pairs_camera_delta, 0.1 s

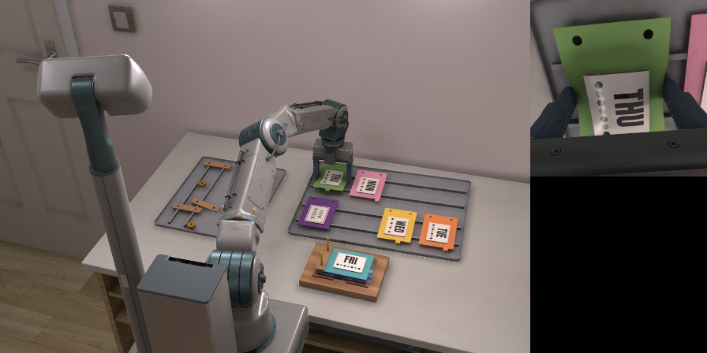R 205 2 2103, 6 81 59, 95 14 -28, 87. Base. Camera 1285, -6 -80 -59

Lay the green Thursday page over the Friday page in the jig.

position x=+0 y=+0 z=+0 grip=-1
